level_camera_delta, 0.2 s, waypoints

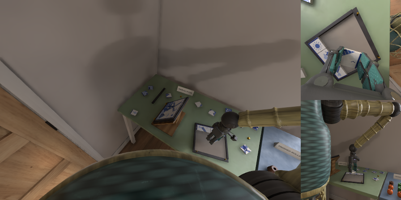R 413 786 324, 1 100 -1, -90 0 -44, 49. Camera 882, 0 77 64, 100 0 0

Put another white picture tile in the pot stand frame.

R488502521501532500494
